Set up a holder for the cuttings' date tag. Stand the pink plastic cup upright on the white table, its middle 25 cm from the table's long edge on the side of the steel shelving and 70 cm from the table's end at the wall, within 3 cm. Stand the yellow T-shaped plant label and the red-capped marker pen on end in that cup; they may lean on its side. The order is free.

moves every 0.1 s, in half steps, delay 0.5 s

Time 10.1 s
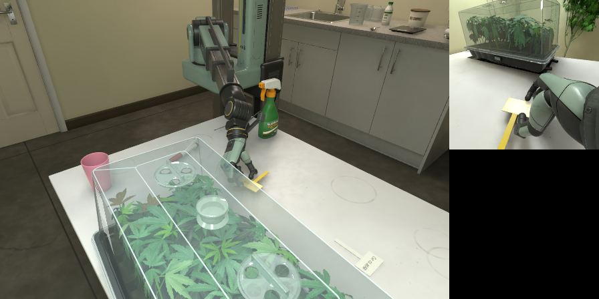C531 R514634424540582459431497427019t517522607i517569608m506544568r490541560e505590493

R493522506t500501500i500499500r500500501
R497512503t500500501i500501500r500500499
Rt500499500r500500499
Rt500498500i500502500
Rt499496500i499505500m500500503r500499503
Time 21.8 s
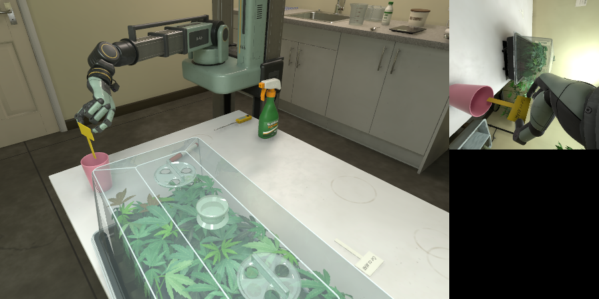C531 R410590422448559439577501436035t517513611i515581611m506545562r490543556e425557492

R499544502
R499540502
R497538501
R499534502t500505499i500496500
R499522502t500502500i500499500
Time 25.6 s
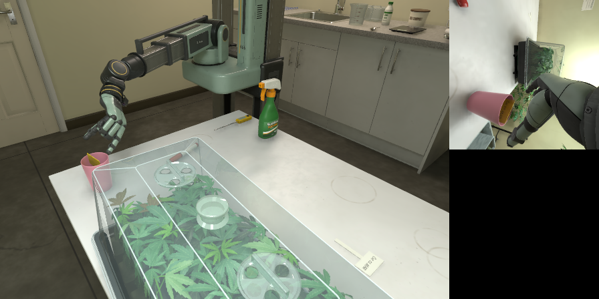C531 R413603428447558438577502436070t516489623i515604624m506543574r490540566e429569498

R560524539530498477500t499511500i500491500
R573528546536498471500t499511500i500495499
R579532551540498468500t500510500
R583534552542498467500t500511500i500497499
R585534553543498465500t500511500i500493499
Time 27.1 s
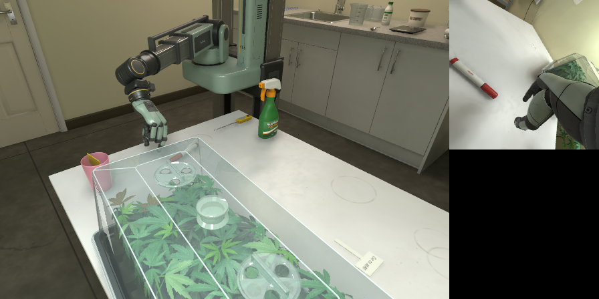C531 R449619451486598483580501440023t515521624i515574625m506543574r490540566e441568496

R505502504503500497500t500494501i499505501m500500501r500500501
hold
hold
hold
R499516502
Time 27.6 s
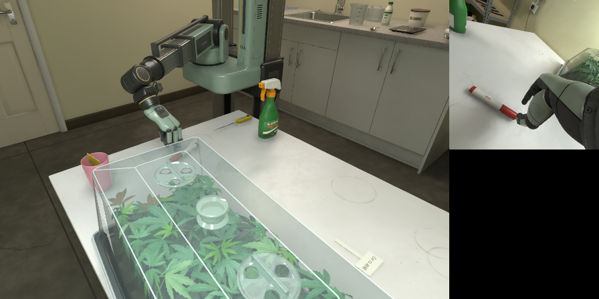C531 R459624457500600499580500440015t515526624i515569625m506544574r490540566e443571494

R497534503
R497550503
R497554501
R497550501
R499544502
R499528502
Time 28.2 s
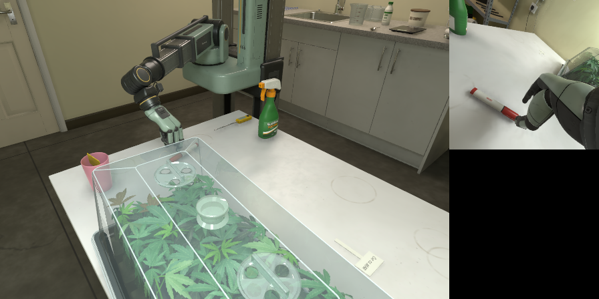C531 R459625457500600500580500440019t515523624i515571625m506544574r490540566e443573494

hold
hold
Rt500502500
R497500501t500505500i500496500
hold
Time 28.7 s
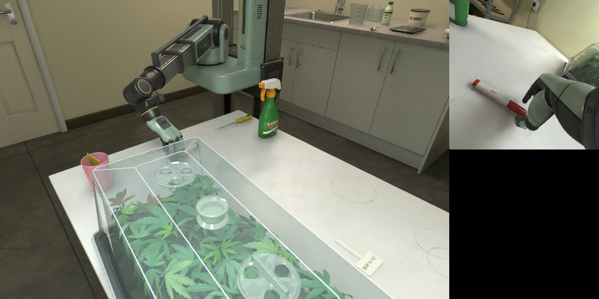C531 R459634457500600500580500441019t515523624i515571625m506544574r490540566e443581494

Rt500504500
Rt500503500i500496500
Rt500503500i500496500
Rt500503500i500496500
Rt500503500i500496500
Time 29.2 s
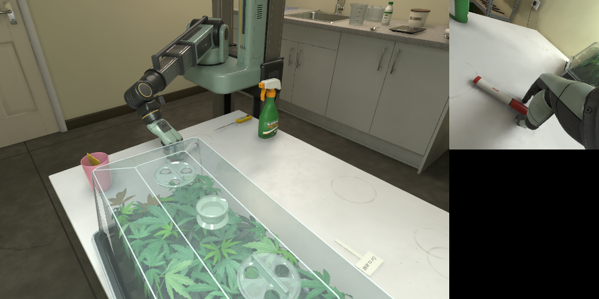C531 R459636457500600500580500440014t515526624i515568625m506543574r490540566e443581494

Rt499503500i500496500
Rt500499500i500499500
Rt500509498i501490497m500500499r500500499
Rt502520493i503480492m500500497r500500497
R498496499t503527489i505474489
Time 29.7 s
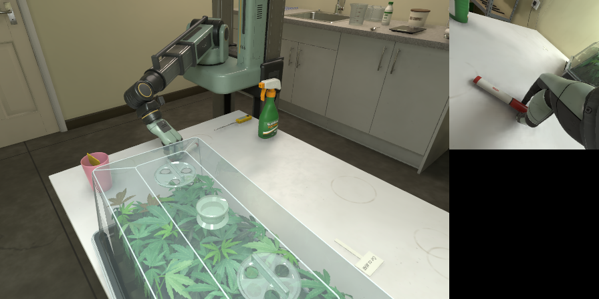C531 R459636457500600500580500440008t516530624i515564625m506543574r490540566e443581494

R500486500m500500497r500500497
R500472500t503524490m500500497r500500497
R500464500i505476490m500500497r500500497
R497462501m500500497r500500497
R497472501m500500497r500500497
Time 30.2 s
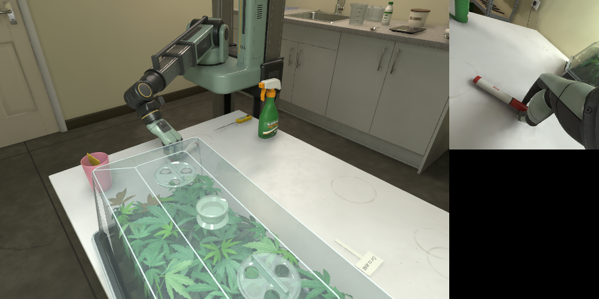C531 R459636457500600500580500440003t515534623i516560624m506544572r490540564e443581494

R497482501
Ri505475489m500500497r500501498
hold
Rm500500497r500501498
hold
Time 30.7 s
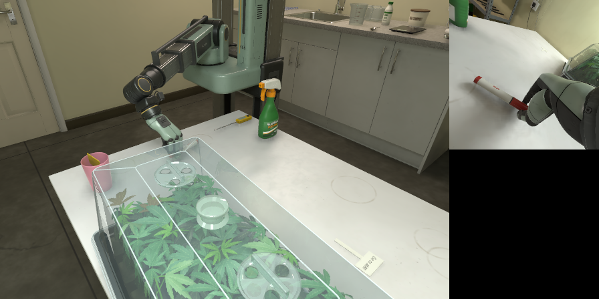C531 R459631457500600500580500440002t516535623i515560625m507544568r490540559e443577494

R498496499500502500500
R489482494496504505500m500501499r500502499
R479462488491506512500
R463434478486508520500
R451412471481512529500
R442398466476516536500
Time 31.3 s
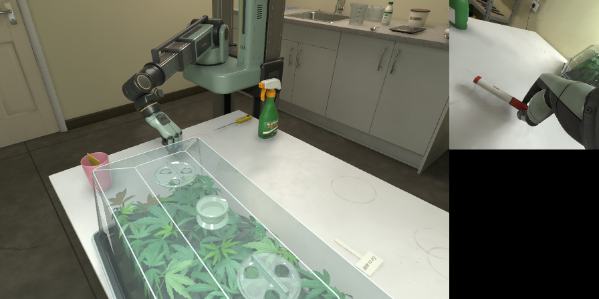C531 R459630457500600500580500440002t516535623i516560625m507544563r490542556e443576494

R439392464474518542500
R439394463471518543500
R439400463471518545500
R441408463471518545500
R442414466471518545500
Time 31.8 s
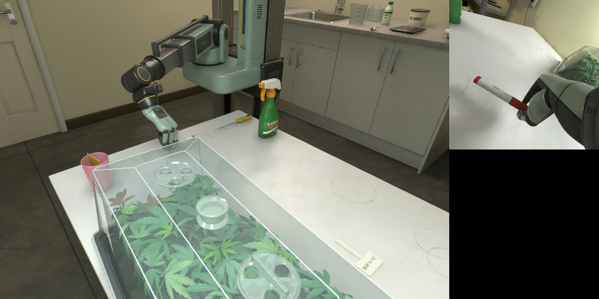C531 R453620454489599493577504436003t516535623i516560625m507545563r490543555e444566496

R444420467471518545500
R448428468471518543500
R452434469471518543500
R454442470471518543500
R454448470471518545500
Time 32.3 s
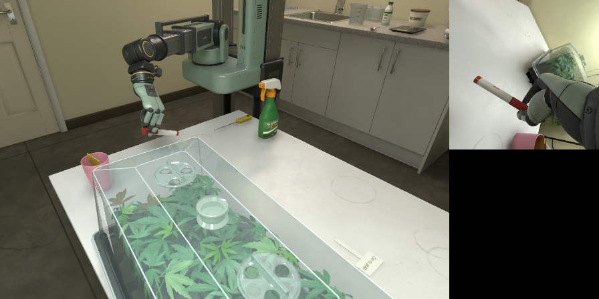C531 R442603447464591480568511427003t516535623i516560625m507545563r490543555e447554498

R455454471471518545500
R457462471471518545500
R458468474471518545500
R462476475471518545500
R464480476471518545500
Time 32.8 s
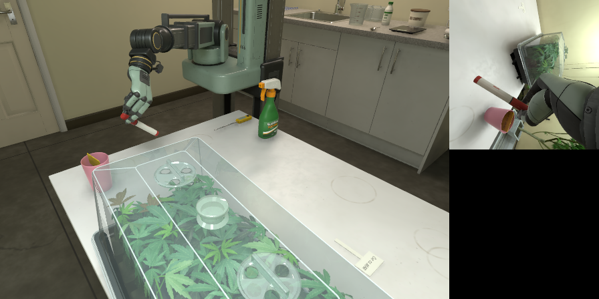C531 R430588439435570470553514417003t516535623i516560625m507545563r490543555e453549500

R466488477471518545500
R468494477471518545500
R470500478471516543500
R473504480474514542500
R478506483477512534500
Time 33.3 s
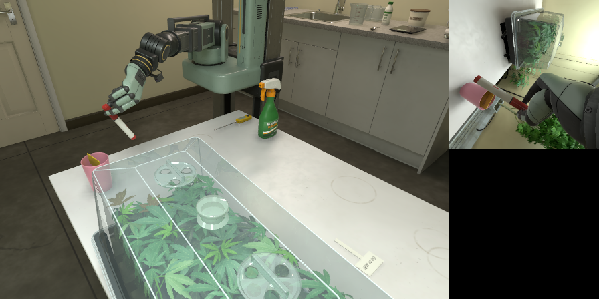C531 R421580434415543469539511408003t516535623i516560625m507545563r490543555e458555498

R485506488482508525500
R490502492487506517500
hold
hold
hold
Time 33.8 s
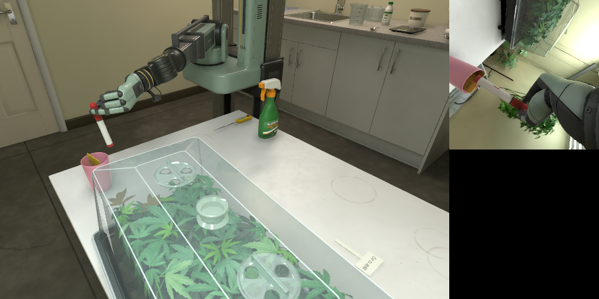C531 R415579430404512474526503404003t516535623i516560625m507545563r490543555e461568494

hold
hold
hold
hold
hold
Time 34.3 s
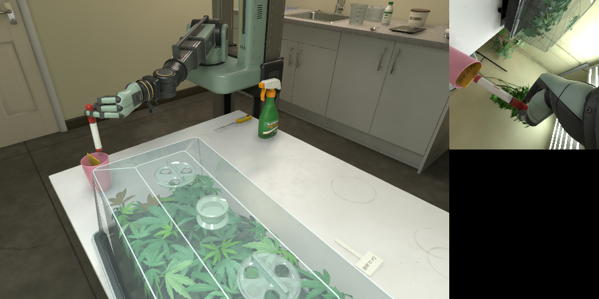C531 R414579429403501477523499403003t516535623i516560625m507545563r490543555e461573492

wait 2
R497518501501500503500
R497538501
R497562501500500504500
R497574501
R497582501
R497586501
R497586501
R497582501
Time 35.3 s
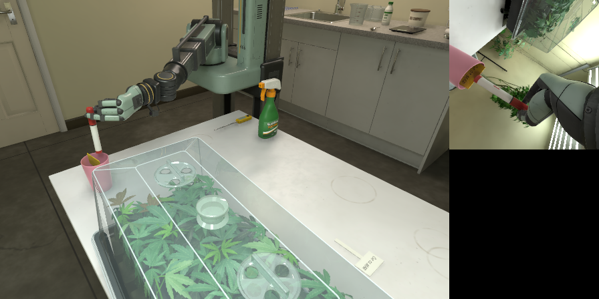C531 R414583429403500477523499403003t516535623i516560625m507545563r490543555e461577492

R497570501
R497554501
R497542501
R498534499501500498500
R498524499
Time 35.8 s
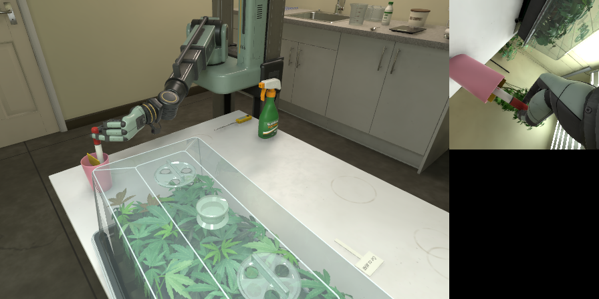C531 R413599429403499477523499403003t516535623i516560625m507545563r490543555e461590491

hold
hold
hold
hold
Rt501512496i502487495
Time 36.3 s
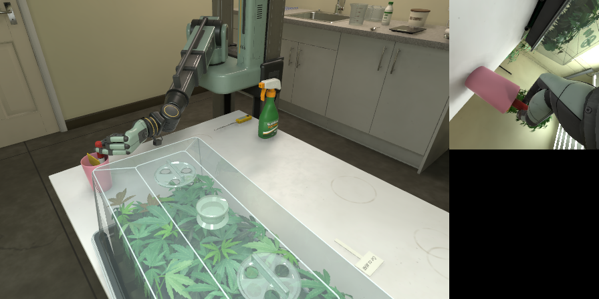C531 R413608429403499477523499403003t516535623i516560625m507545563r490543555e461598491

Rt501500500i500499500
Rt500499500i500501500
hold
Rt500500499i500500499
Rt500499500i500501500
Rt500495500i500504500m500500501
Rt500491501i500509501m500500502r500498505
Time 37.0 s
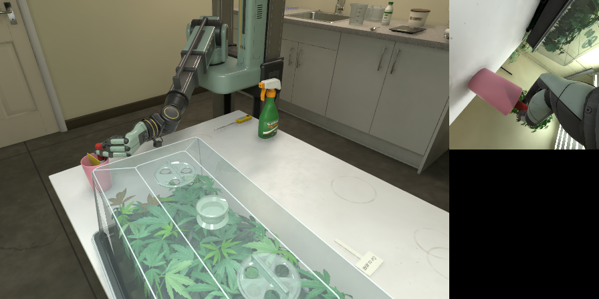C531 R413609429403500477523499403005t516533624i515562625m507545563r490543555e461598491

Ri500506500m500499507r500499505
Rr500499505
Rm500500506r500499505
Rm499500505r500499505
R506494502r500499504
R517484506
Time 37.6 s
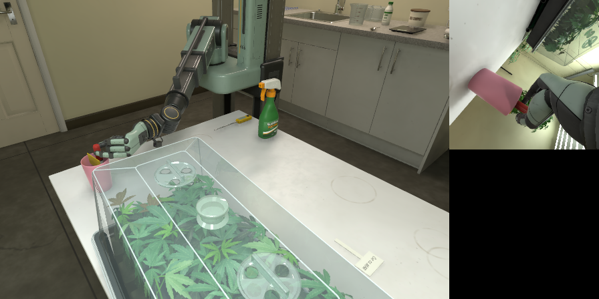C531 R413609429403500477523499403017t515525624i515570625m507544565r490542559e461598491

R536470511m500500502
R556456515
R572446518
R578442520
R574446519
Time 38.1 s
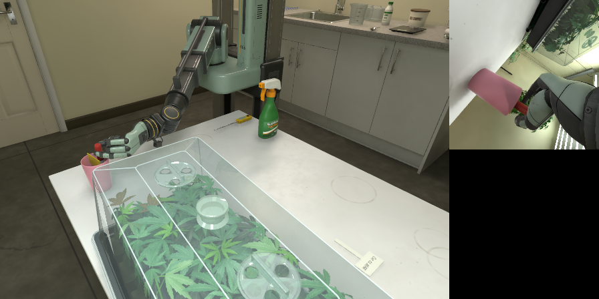C531 R414608429403500477523499403019t515523624i516570625m506544573r490541565e462598491

R560454516
R543466512
hold
hold
hold
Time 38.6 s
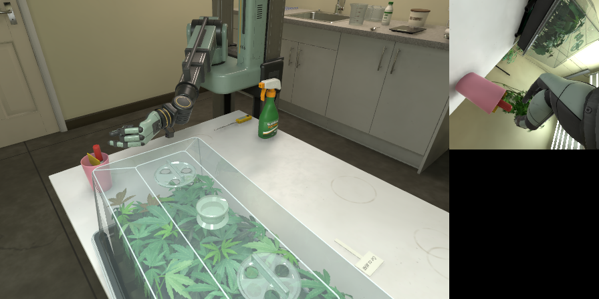C531 R427599432403500477523499403019t515523624i516570625m506544574r490541566e472590495

R500498500
hold
hold
hold
hold
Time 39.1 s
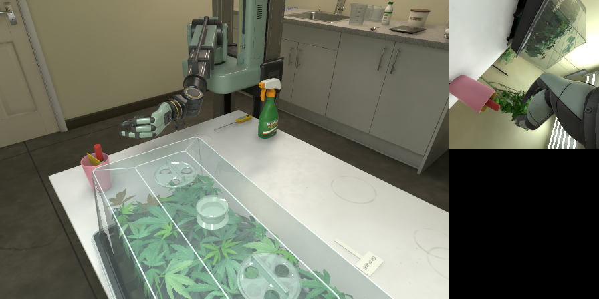C531 R432595433403500477523500403019t515523624i516570625m506544574r490541566e477586496

hold
hold
hold
hold
hold
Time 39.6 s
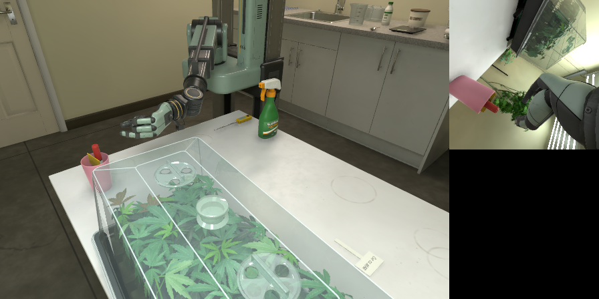C531 R432595433403500477523499403019t515523624i516570625m506544574r490541566e477586496

hold
hold
hold
hold
hold
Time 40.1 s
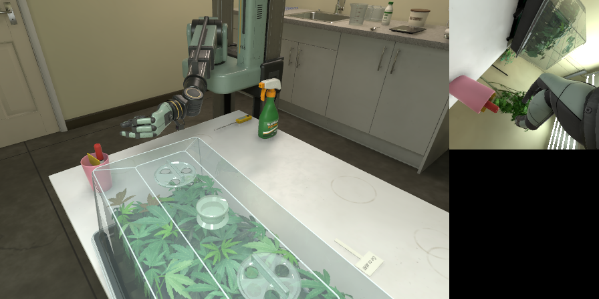C531 R432595433403500477523499403019t515523624i516570625m506544574r490541566e477586496

hold
hold
hold
Rt500499501i500502501
Rt499492502i500511502m500501511r500499505
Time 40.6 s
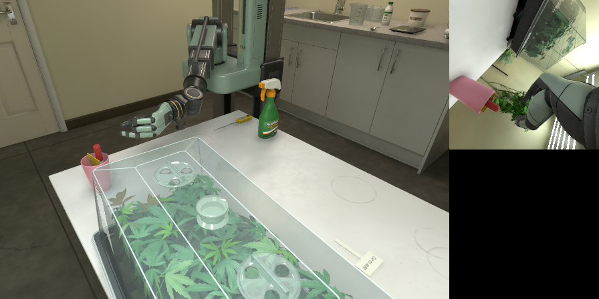C531 R432595433403500477523499403019t515523624i516570625m506544574r490541566e477586496

Rt499479502i500521502m499509532r499502527
Rt500473500i503528499m498538547r497528551
Rt501473497i505523497m497559537r496557549
Ri504514497m499552517r499557527
Ri503506499m500527503r500540505
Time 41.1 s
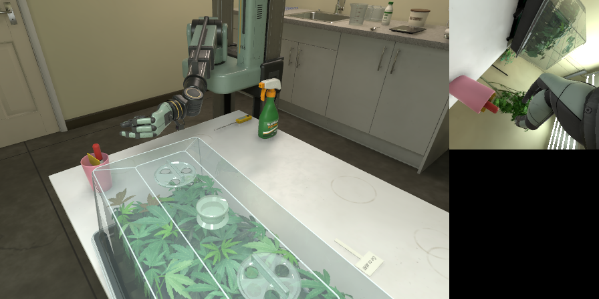C531 R432595433403500477523499403020t515522625i516572626m506543575r490541566e477586496

Rm501510499r501517498
Rt500499500m500503500r500508499
hold
Rr500502500
hold
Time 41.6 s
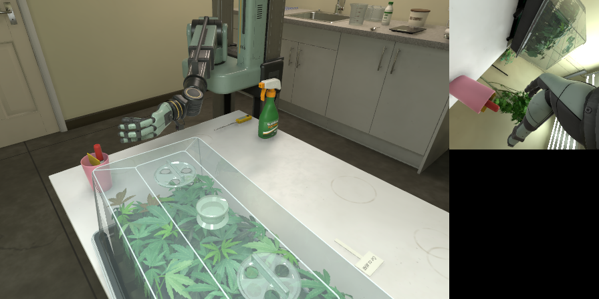C531 R432595433403500477523499403096t515489623i520605624m504603625r487598623e477586496

hold
hold
hold
hold
R494498500500500494500t500501500i500496501m500499500r500499500
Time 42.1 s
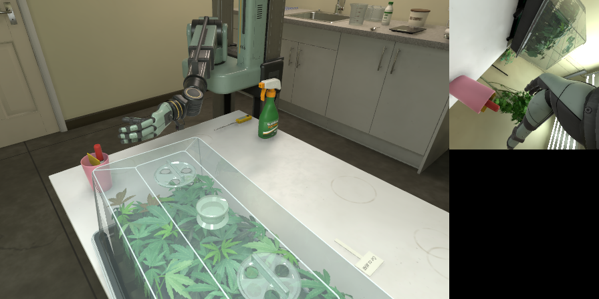C531 R432595433403500477523499403096t515488623i521606624m504606625r487607622e477586496

R490496498501500485500t500504501i500493501m500496500r500495500
R484494496505500474500t500506501m500495500
R481494495507502464500t499506501m500495500r500496500
R477494492507502458500t500503501i500499501m501500500r500496500
R474492490509502452500t500507501i500497501m500499500
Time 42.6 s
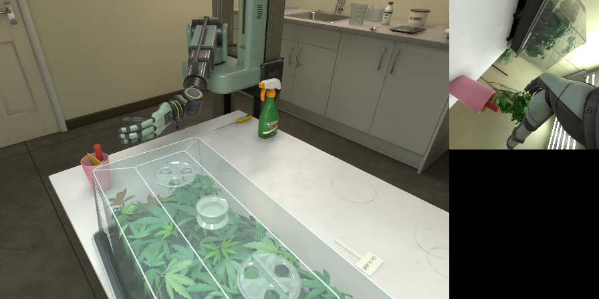C531 R432595433403500477523499403096t515488623i521605624m504606625r487607622e477586496

R472492490508502450500t500501500i500499500m500498500
R472492490508502450500m500497500
R470492489509502448500
R472492490509500448500i500501500
R470494489509500448500
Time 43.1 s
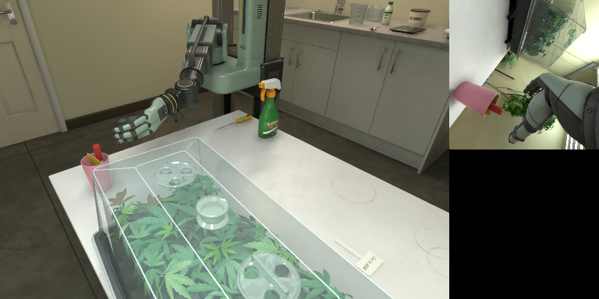C531 R429595432405522479521499402089t515495625i521598626m504601625r488599622e473578494

R470494489509500448500
R470492489509502448500
R470494489511502448500
R470494489511502448500
R467496490509502448500
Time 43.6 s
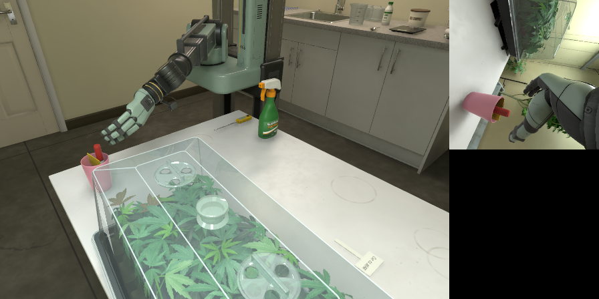C531 R424596430417553482520498402088t515496624i521598625m504599625r488599622e463566491

R467494490509502448500
R466496489509502448500
R466494488509502448500
R466496488509502448500
R466496489511502448500
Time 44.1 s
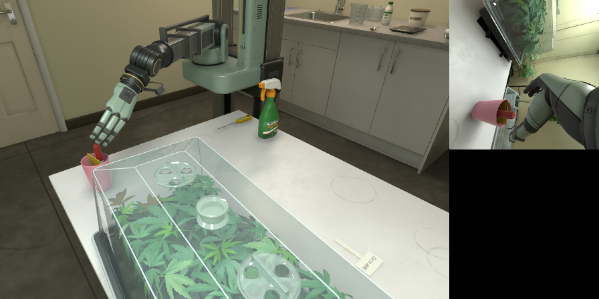C531 R419596428439578488518498402088t515496624i521598625m504599625r488599622e449556485

R466498489510502450500
R467496490509500452500
R469498491508500454500
R473498492506502462500
R479498494505502470500
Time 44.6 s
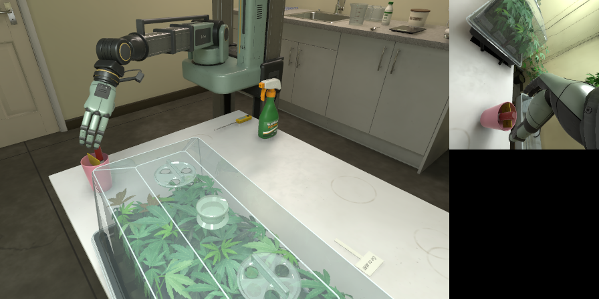C531 R414596426468595494515499401088t515496624i521598625m504599625r488599622e432550479

hold
R492498499502500490500
hold
hold
hold
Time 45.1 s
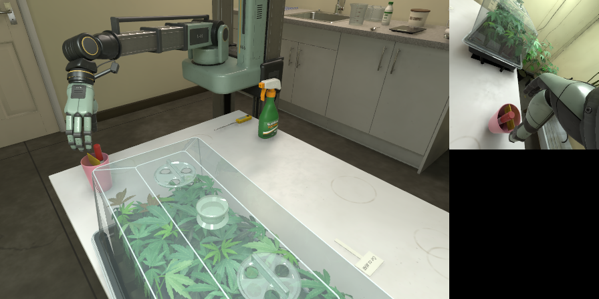C531 R410596424496600499514499401088t515496624i521598625m504599625r488599622e416548474

hold
R499516502
R499534502
R499558502
R499574502
R499574502
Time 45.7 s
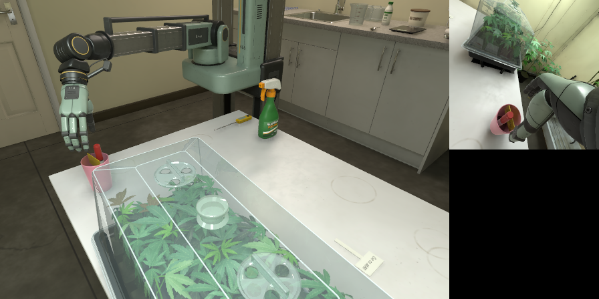C531 R410596424500600500514500401088t515496624i521598625m504599625r488599622e413548473

R499564502
R499552502
R499546502
R499542502
R499536502
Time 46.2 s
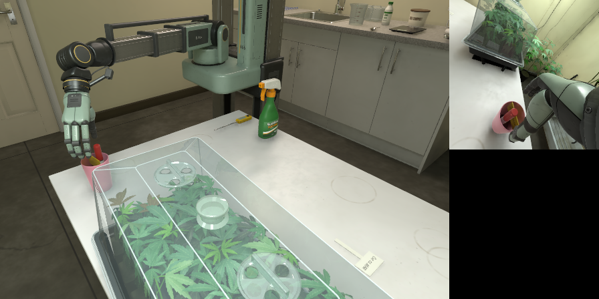C531 R410605424500600500514500401088t515496624i521598625m504599625r488599622e413557474

R499526502
hold
hold
Rt500502500i500499500m500499500r500499500
Rt500505500i500495500m500495500r500496500
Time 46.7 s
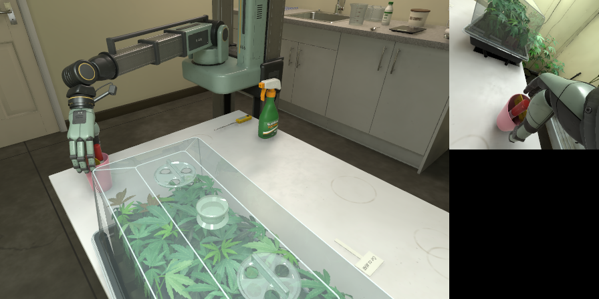C531 R410615424500600499514500401088t515496624i521598625m504599625r488599622e414565474

Rt500508500i500492500m500492500r500492500
Rt500510500i500490500m500490500r500490500
Rt500511500i500490500m500489500r500489500
Rt500503500i500499500m500499500r500494500
Rt500506500i500497500m500500499r500496500
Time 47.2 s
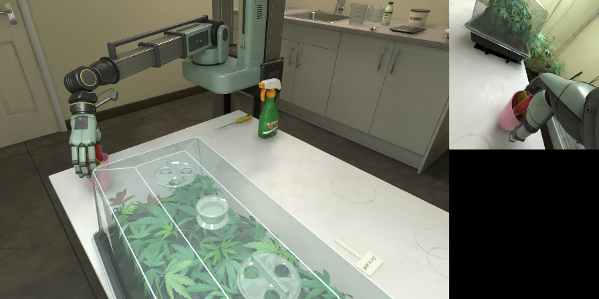C531 R410618425500600500514500401084t515498625i521596626m504597625r488598622e414566474

Rt500508500i500497500
R497496501t500508500i500494500m500497500
R497484501t501508500i500493500r500498500
R497472501m500496500
R499462502t501508500m500497500
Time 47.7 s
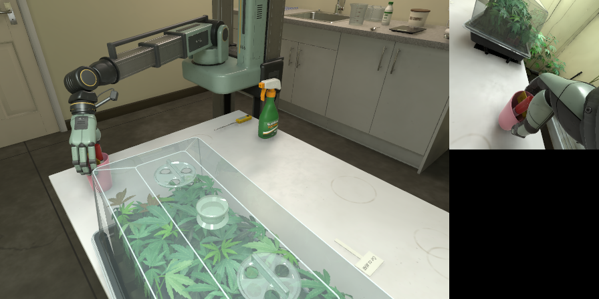C531 R410618425500600500514500401067t515506624i521588625m504588625r488585622e414566474

R499462502
R500472500
R500482500
hold
hold
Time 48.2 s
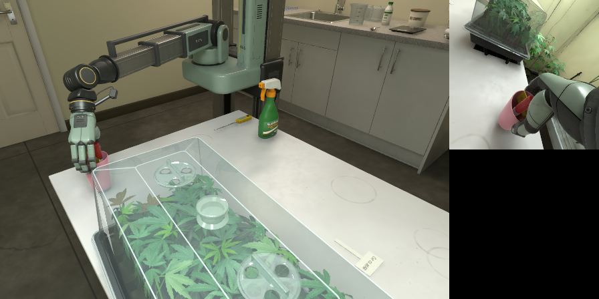C531 R410615425500600499514499401065t515507625i521587625m504587625r488583622e414564474

hold
hold
R519498501500496500500
R542498501500490500500
R577498499500480500500
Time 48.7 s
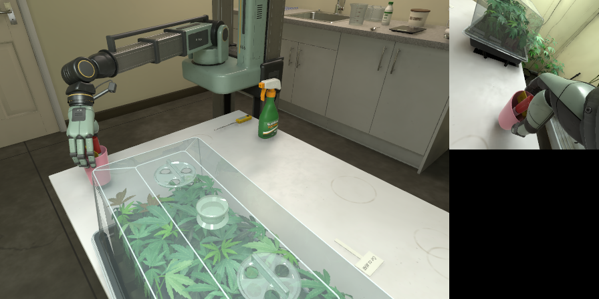C531 R410611425500600500514500401065t515507625i521587625m504587625r488582622e414561474

R607498499500472500500
R631498497500464500500
R644496498501460498500
R651496496501460498500
R653496497501458498500
R653498497500458500500
R653498497498458499500
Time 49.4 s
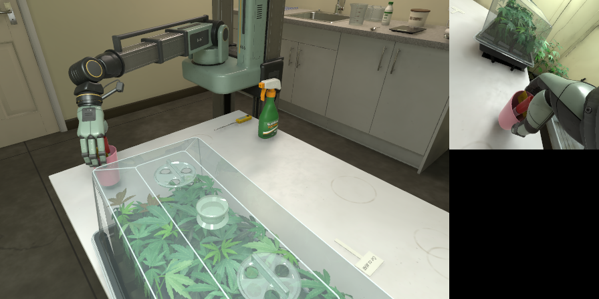C531 R421611424500600500524500403065t515507625i521587625m504587625r488582622e423561473

R653498497498458499500
R654498497499460497500
R654498499501460498500
R654498499501460498500
R653496497501458498500
